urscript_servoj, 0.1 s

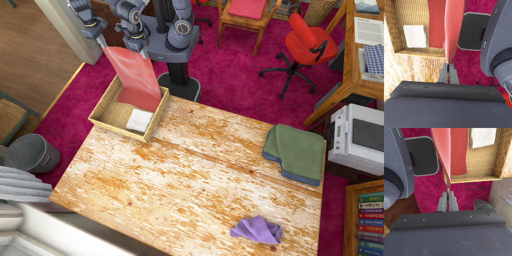R joints 30 18 65 107 -33 80 -44, 366 -142 1130, 0 0 -100, 100 0 0, 4. L joints -76 22 -58 105 0 69 -71, 367 99 1124, 0 0 -100, -100 1 0, 4. Torso joints 566. Base. Camera 973 593 1837, -38 -17 -91, -33 94 -4
servoj([0.5230, 0.3071, 1.1342, 1.8652, -0.5728, 1.4017, -0.7725]) # right
rq_move(246) # right
servoj([-1.3322, 0.3832, -1.0200, 1.8397, -0.0078, 1.2117, -1.2461]) # left
rq_move(246) # left
set_torso([0.566])
set_base([0.000, 0.000, 0.0000])

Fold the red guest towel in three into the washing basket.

servoj([0.5372, 0.2984, 1.1327, 1.9136, -0.5723, 1.3595, -0.7677]) # right
rq_move(240) # right
servoj([-1.3358, 0.3794, -1.0145, 1.8854, -0.0099, 1.1722, -1.2372]) # left
rq_move(255) # left
